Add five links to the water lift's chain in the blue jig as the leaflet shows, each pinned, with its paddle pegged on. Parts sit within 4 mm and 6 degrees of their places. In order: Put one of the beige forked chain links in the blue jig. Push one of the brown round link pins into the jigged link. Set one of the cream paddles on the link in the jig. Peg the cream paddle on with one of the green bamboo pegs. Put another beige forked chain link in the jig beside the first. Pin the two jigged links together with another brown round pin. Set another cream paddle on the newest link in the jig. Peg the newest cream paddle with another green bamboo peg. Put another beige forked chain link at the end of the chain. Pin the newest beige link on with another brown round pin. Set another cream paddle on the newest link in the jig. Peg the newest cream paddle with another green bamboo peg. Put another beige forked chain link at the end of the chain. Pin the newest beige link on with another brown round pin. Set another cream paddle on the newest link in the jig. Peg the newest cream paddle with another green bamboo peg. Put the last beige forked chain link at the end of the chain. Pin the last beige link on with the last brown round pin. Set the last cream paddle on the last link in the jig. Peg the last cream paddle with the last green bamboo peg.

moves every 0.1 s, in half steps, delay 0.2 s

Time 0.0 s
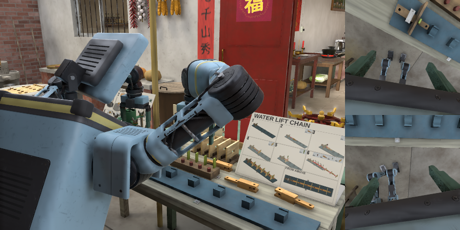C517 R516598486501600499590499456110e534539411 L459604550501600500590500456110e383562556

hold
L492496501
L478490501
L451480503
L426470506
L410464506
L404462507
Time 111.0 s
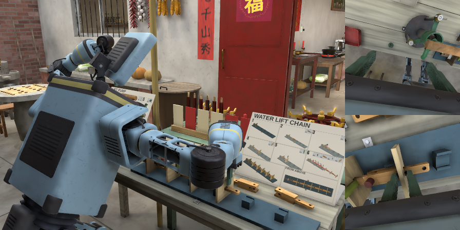C517 R548648504500600500575500434021e522595432 L415576637501600500577499436110e348558647

R492424531500500500503
R481446562
R473478589
R470496603
R469500605e556472591
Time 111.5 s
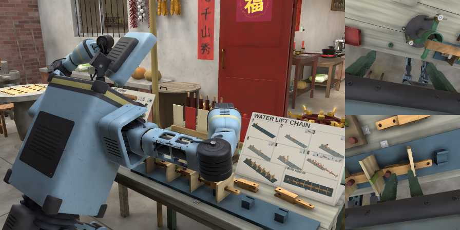C517 R544634517500600500575500434024e531591443 L414576636501600500577499436110e348558647

R470500603500498500500e549468596 Le498496498
R470500603500498500504
R470500603
R467500604502500500504
R468500602
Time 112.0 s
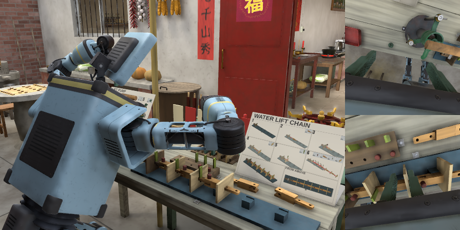C517 R536634543500600499576500435028e542585464 L414576637501600500577499436110e348557647

R470502601
R473518595e505492598
R477534580e498496585
R487540547e499508550
R496536516
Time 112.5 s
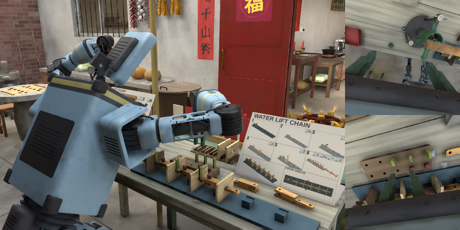C517 R527638573500600500576500435028e547581498 L414576637501600500577499436110e348557647

R500522502
hold
hold
hold
R500516500
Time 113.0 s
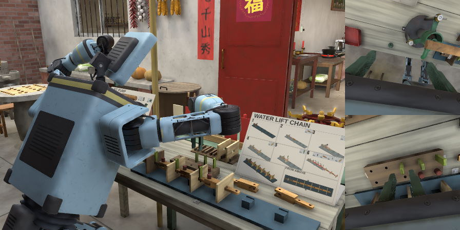C517 R526643575500600500576500435028e547584501 L414576637501600500577499436110e348557647

R500532500500498500500
R500536500
R500532500
R500518500
R500504500
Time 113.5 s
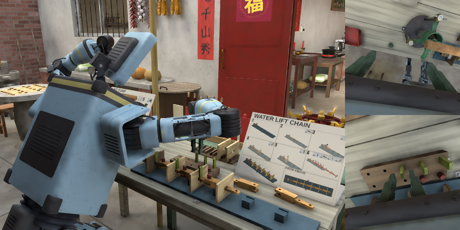C517 R526650575500600500576500435028e547587501 L414576637501600500577499436110e348557647

hold
R500500500500500500471
hold
hold
hold
hold
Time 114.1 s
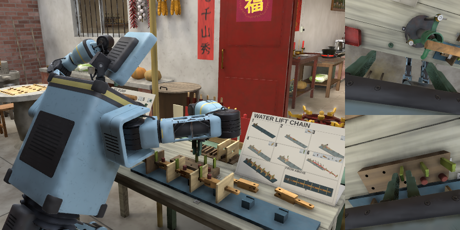C517 R526651575500600500576500435006e547587501 L414576637501600500577499436110e348557647

hold
hold
hold
R500486500
R500466500
R500438498
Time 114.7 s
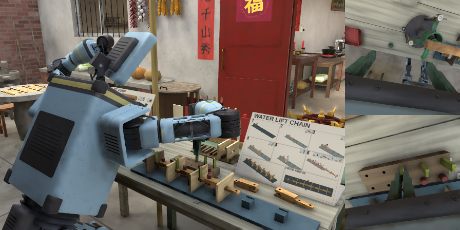C517 R526650575500600500576500435005e547587501 L415576637501600500577499436110e348557647

R503418496e495460491
R508406487
R517410476
R533434454
R548462434
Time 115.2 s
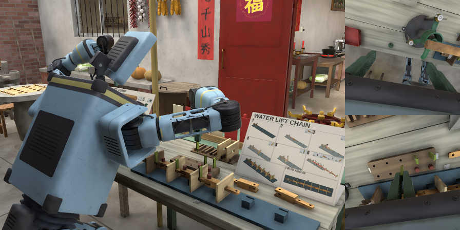C517 R528628572500600500576500435005e546578497 L414576637501600500577499436110e348557647

R555484421
R558496417
R558500417e487510417
R558500417
R558500417
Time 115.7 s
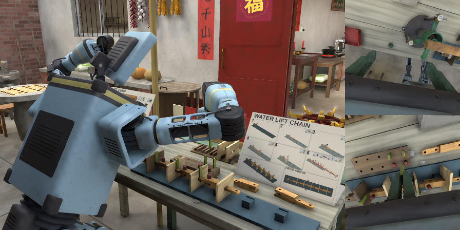C517 R543623551500600500576500435005e545580475 L415576637501600500577499436110e348557647

R556502415
R552502414
R549500412
R539500409
R523500406
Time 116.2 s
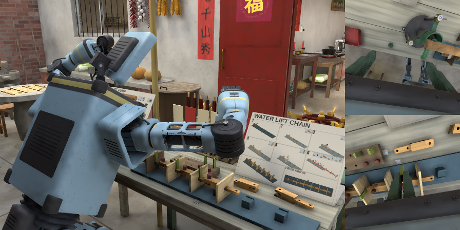C517 R558623527500600500576500435005e539586455 L415576637501600500577499436110e348557647

R488502412
R454508423
R448532440e450530440
R460554456e456532453 Le502502500
R479554477
